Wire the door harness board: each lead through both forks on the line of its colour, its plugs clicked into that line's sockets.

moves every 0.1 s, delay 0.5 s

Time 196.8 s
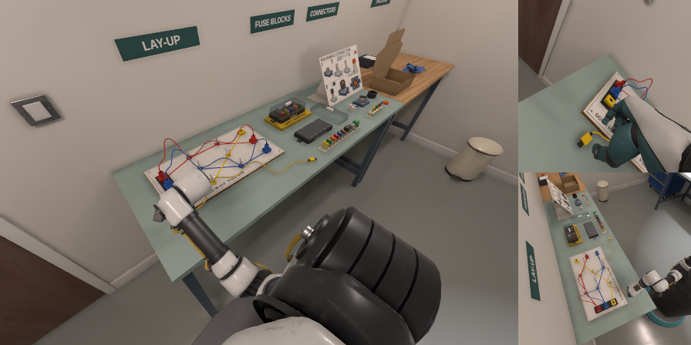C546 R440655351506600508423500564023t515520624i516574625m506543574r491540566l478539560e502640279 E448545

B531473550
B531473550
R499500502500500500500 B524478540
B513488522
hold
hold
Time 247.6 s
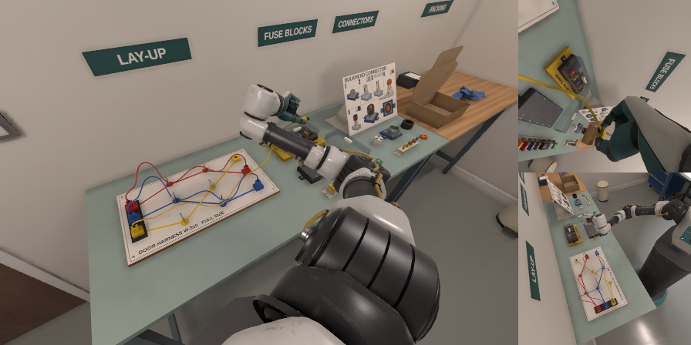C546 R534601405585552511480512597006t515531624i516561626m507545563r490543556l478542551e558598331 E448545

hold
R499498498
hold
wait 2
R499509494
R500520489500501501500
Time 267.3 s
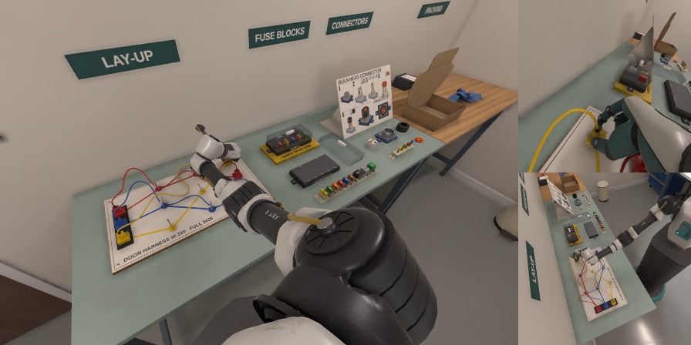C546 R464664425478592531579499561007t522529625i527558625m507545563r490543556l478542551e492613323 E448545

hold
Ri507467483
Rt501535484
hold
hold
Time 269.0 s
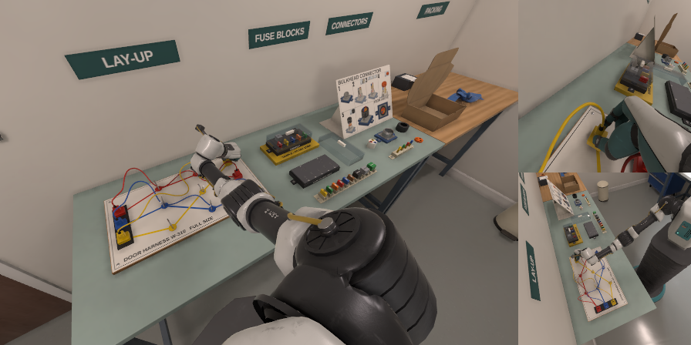C546 R464665426478592531578498562005t520533624i515561626m507545563r490543556l478542551e491612324 E448545

R499507497
R500509497
R500511496
R499512497
R499513497
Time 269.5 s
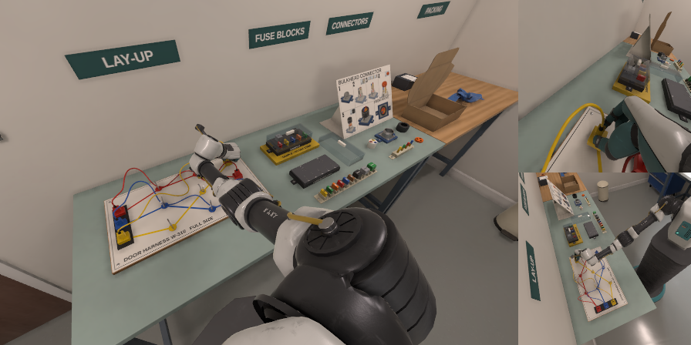C546 R464664425479592532582498558005t519533624i515561626m507545563r490543556l478542551e490611324 E448545

R500513496t501534484i507465482
R500512495
R500512496
R499512497
hold
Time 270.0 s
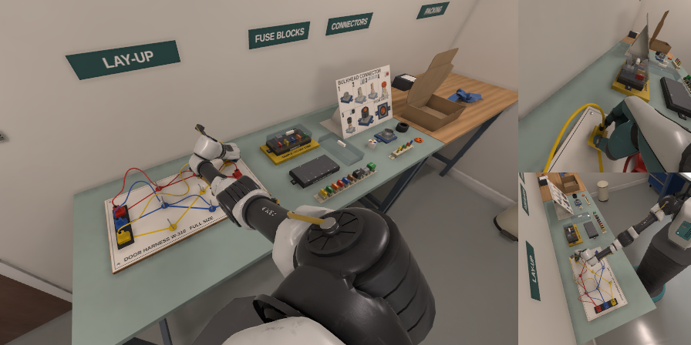C546 R463665426479592533582498557005t519533624i515561626m507545563r490543556l478542551e488609325 E448545

hold
hold
R500505497
R500501498
R500497499
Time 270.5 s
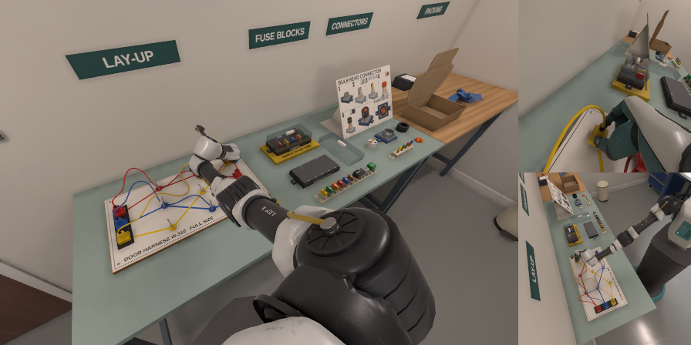C546 R464666426479592533582498557005t518533624i516561626m507545563r490543556l478542551e488609325 E448545

R500494499
R500494499
hold
R500494498
hold
hold
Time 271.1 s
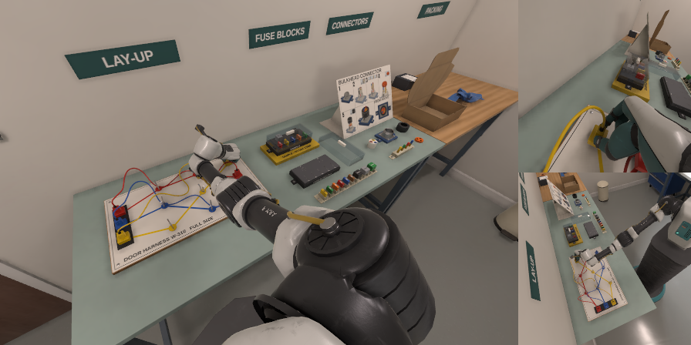C546 R464665425480593532582499557005t518533624i516561626m507545563r490543556l478542551e489609324 E448545

hold
Rt501518494i503481493
R501493497t500499500i500499500
R503487493502500501500t500498500i500502500
R506480489503500502500t500496500i500504500
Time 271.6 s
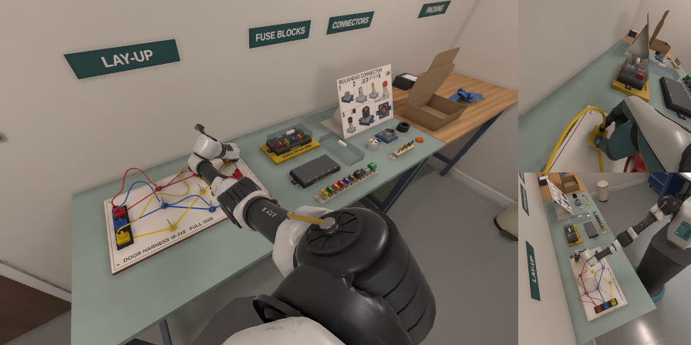C546 R464665424480593531582499557005t517533624i515561626m507545563r490543556l478542551e489610323 E448545

R510475484505500503500t500491499i500509499m500500502r500499502l500499501
R511470483507500504500t499488500i500512499m500497504r500496504l501498505
R511465482508498506500t499492500i500508500m500499506r500499505l500499504
R510460482507493507500t499497500m500500506r500499503l501498504
R507464484504486506500t499500500m500500506r500501504l501499504
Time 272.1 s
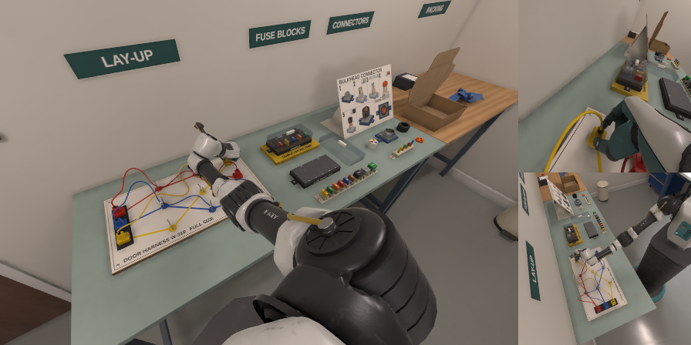C546 R464662423479592533582498557009t517530625i515563626m507545563r490543556l478542551e491612322 E448545

R501477490498480502500m500500505l501499504
R496489494493475499500t499500500r500501503
R493495495492473498500r500500502
R492496493493472499500l500500501
R491496491495472499500r500499501
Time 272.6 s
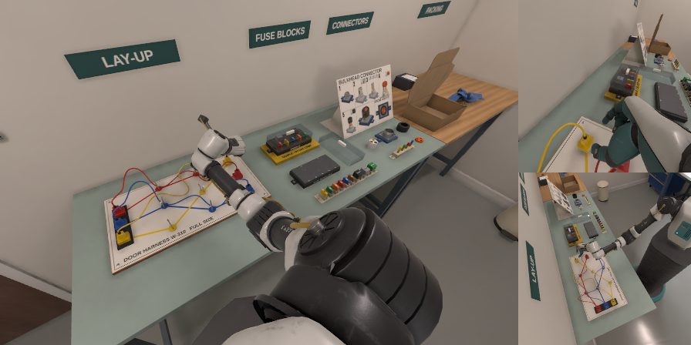C546 R469646416469585541579499561024t516520624i515574626m507544570r490541561l478539556e506624316 E448545

R491495489496472499500r500499501
R490495487497472500500
R491495486499472500500
R490495484500472501500
R490496482501472501500
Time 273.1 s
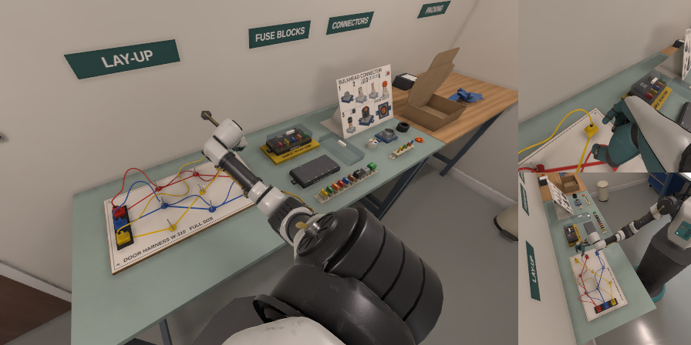C546 R466642412457589516546506589024t515520624i515574626m507543574r490541565l479539559e520624319 E448545

R490496480502473502500
R489496479503472503500
R489496477504472503500
R490496478504475503500
R493496481504480503500
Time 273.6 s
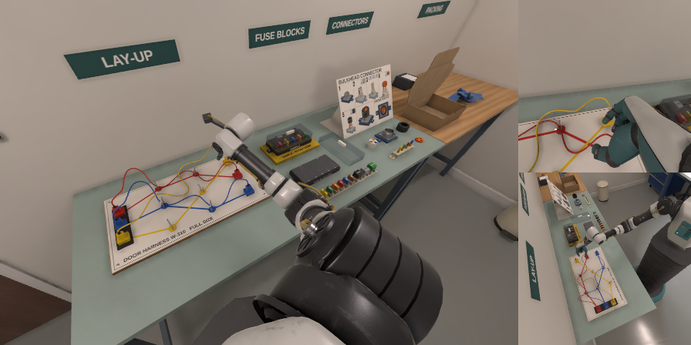C546 R461641405456589492499509600024t515520624i515574626m507543574r490540566l479539560e531620323 E448545

R495496487502487502500
R498498494501494501500
R499498498
hold
hold
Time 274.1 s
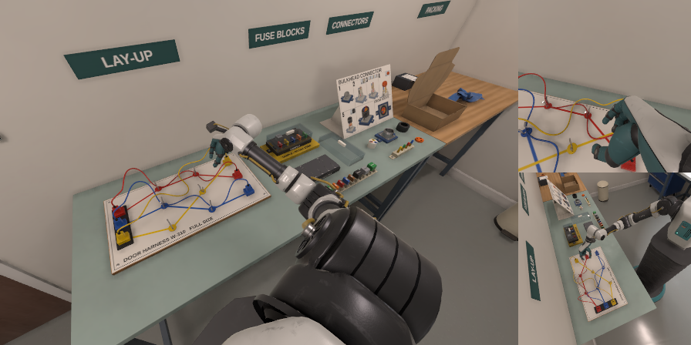C546 R456640394459588477455502589024t515520624i515574626m507543574r490540566l479539560e539617324 E448545

hold
hold
R499499499
hold
hold
R500499498
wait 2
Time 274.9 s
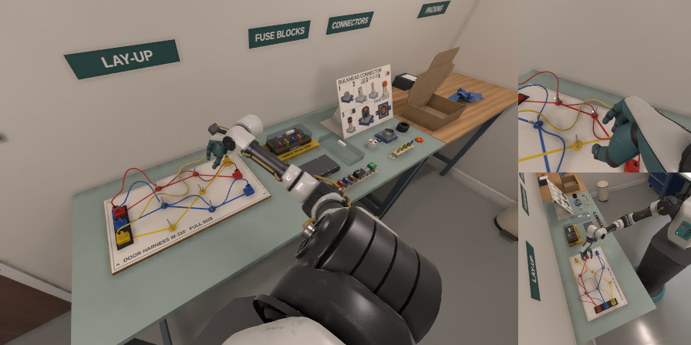C546 R455639392460588476448500585024t515520624i515574626m507543574r490540566l479539560e541616325 E448545

B502501504
B509506518
B517513535
B523518548
R492500500 B524518549
B519515539
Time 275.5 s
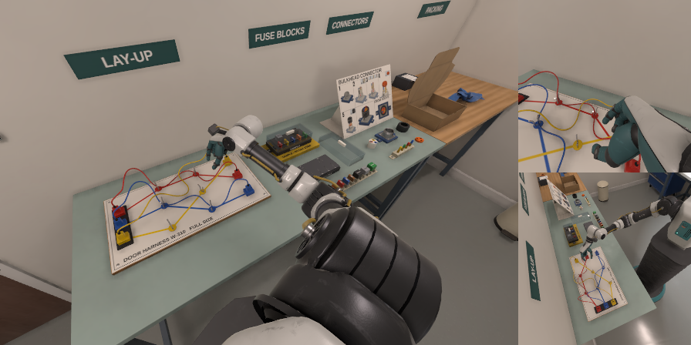C546 R455640392460588475448500585024t515520624i515574626m507543574r490540566l479539560e541616325 E448545

B510508520
hold
hold
hold
hold
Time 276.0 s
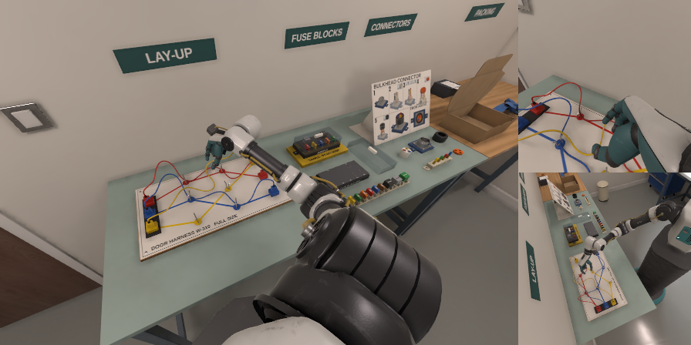C546 R454639391460588475448500585024t515520624i515574626m507543574r490540566l479539560e540616324 E448545

hold
hold
hold
hold
hold
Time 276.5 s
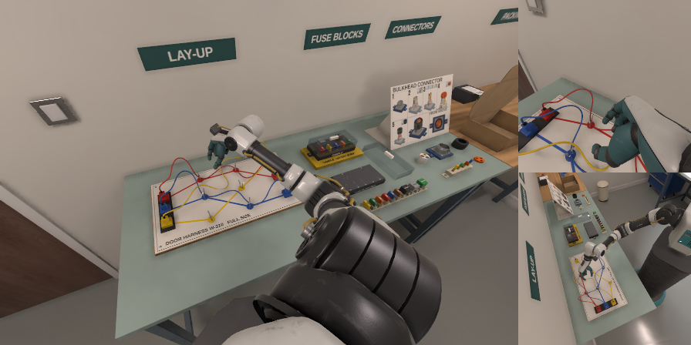C546 R455639392460588476448500585024t515520624i515574626m507543574r490540566l479539560e541615325 E448545

R501498498i500501500
Rt500494501i500507501
Rt499483502i499518501
Rt500474500i500525499
Rt500476497i500522496
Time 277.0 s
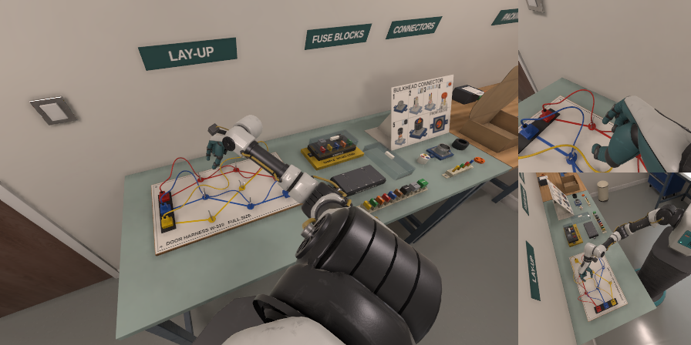C546 R455640392460588475448500585024t515520624i515574626m507543574r490540566l479539560e542616325 E448545

Rt501485497
hold
hold
hold
R501500497501505500500t499509501i500491500
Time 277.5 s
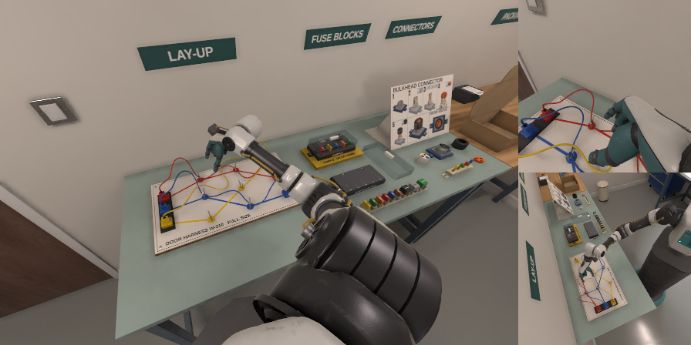C546 R455640392460588476448500585050t515503626i515593627m507544574r490540566l479539560e541616325 E448545

R503502493502512500500t499511501i500489500
R506505488505519502500t500513500i500490498
R507506485507523504500t500511496i500490488
R509508483509524508500t500512489i501488482
R509509483510524511500t501512484i502490486
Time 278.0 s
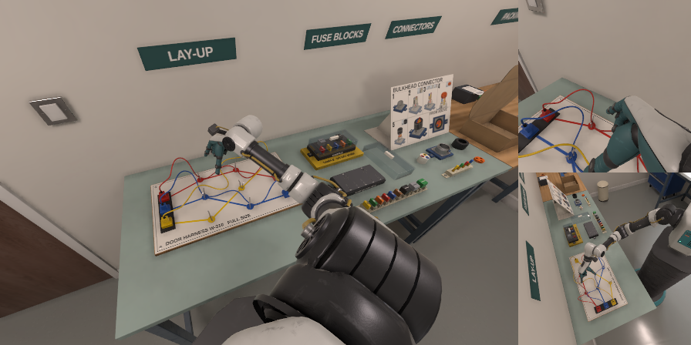C546 R455640392460588476448500586069t515488623i515601625m507544574r490540566l479539560e541616325 E448545

R510511482512521514500t501510487i501490494
R509515483512517515500t501512492i501490499
R507527487509511511500t501510497i501495499
R503538493504505506500t501504499i501495500
R500537498
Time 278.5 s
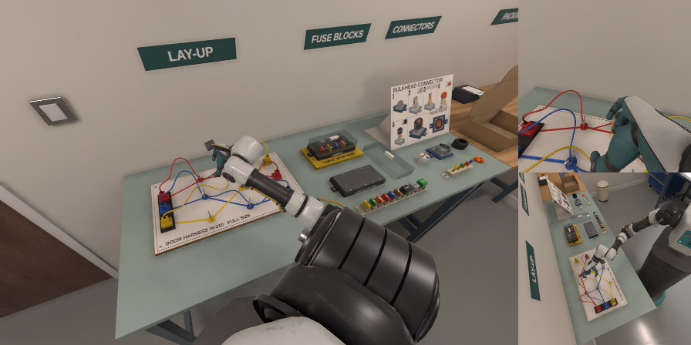C546 R458643387449586501481488597036t515510617i516579611m507544574r490540566l479539560e547624314 E448545

R499529500t500499500
R499514500t500502500
Rt500503500
Rt500502500
Rt500503499i500496498r500500499l500500499
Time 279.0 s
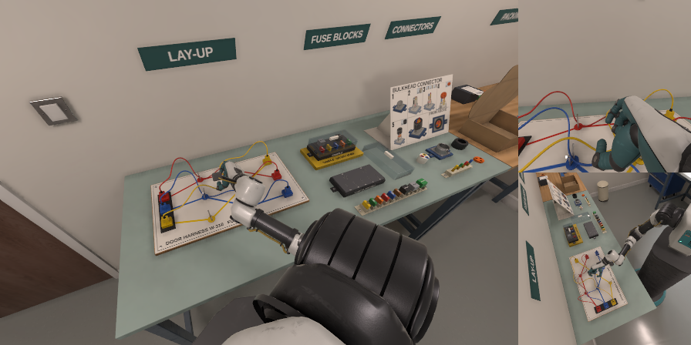C546 R461655383437574524505473596017t517523606i517568608m507544574r490540566l479539560e549634294 E448545

Rt500502500i499500500r500500501l501500500
Ri500501500l501500500
Rr500500501
R499499500
hold
R499499500
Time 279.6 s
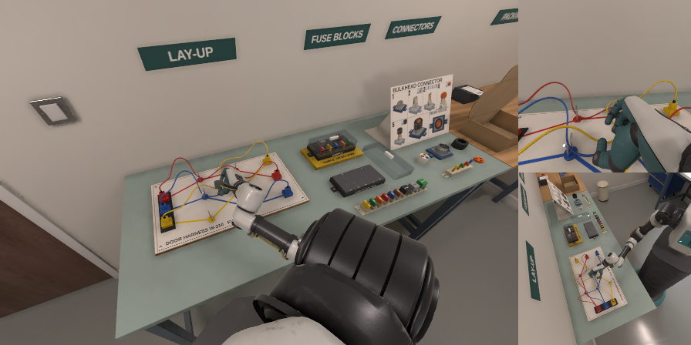C546 R461661382437574524505474596013t517526606i518565607m507544574r490540566l479539559e547636291 E448545

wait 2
R493503500
R488509501501501499500
R484515503
R483518503
R486514503
R491508502
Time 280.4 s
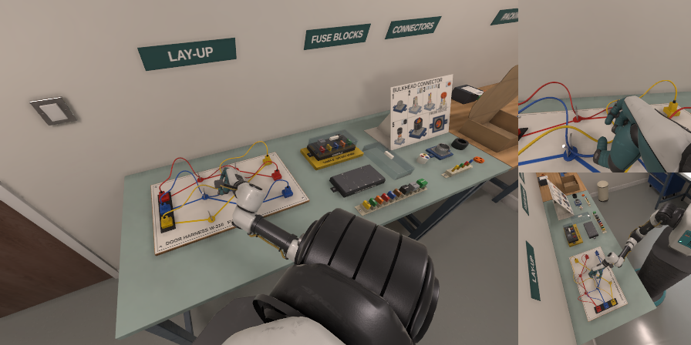C546 R461661383437574524505474596012t517528606i518566608m507544574r490540566l479539560e547636291 E448545

hold
hold
hold
hold
hold
